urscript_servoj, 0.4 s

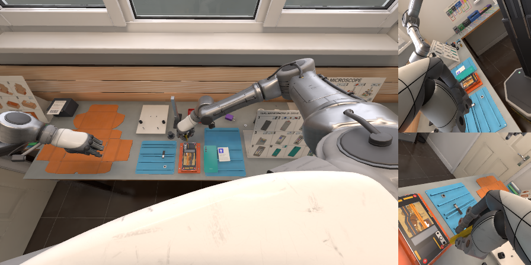R joints 57 45 -95 104 77 -24 -31, 504 -70 114, 5 4 -100, -10 99 4, 4, tips 17 38 133, 26 58 135, 8 59 135, -11 38 70. L joints 53 78 -88 96 -38 57 67, 452 300 272, -6 -16 -98, 31 94 -17, 0, tips 23 -48 87, 19 -52 135, 6 -47 80, -11 -44 71. Torso joints 910. Base. Head -18 60. Camera 119 -19 829, 47 -16 -87, -31 -95 0
servoj([0.9956, 0.7911, -1.6549, 1.8238, 1.3490, -0.4208, -0.5350]) # right
rq_move(245) # right
set_thumb([0.017, 0.038, 0.133]) # right
set_index([0.026, 0.058, 0.135]) # right
set_middle([0.008, 0.059, 0.135]) # right
set_ring([-0.011, 0.038, 0.070]) # right
servoj([0.9239, 1.3691, -1.5316, 1.6710, -0.6579, 0.9971, 1.1674]) # left
rq_move(255) # left
set_thumb([0.023, -0.048, 0.087]) # left
set_index([0.019, -0.052, 0.135]) # left
set_middle([0.006, -0.047, 0.080]) # left
set_ring([-0.011, -0.044, 0.071]) # left
set_torso([0.910])
set_base([0.000, 0.000, 0.0000])
set_head([-0.3152, 1.0462])

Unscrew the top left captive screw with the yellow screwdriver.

servoj([1.0576, 0.6592, -1.5441, 1.5819, 1.9317, -0.8673, -1.4468]) # right
rq_move(255) # right
set_thumb([0.020, 0.055, 0.128]) # right
set_index([0.024, 0.050, 0.132]) # right
set_middle([0.006, 0.048, 0.130]) # right
servoj([0.9236, 1.3699, -1.5310, 1.6714, -0.6570, 0.9974, 1.1669]) # left
set_index([0.018, -0.052, 0.135]) # left
set_base([0.000, 0.000, 0.0002])
set_head([-0.3127, 1.0462])
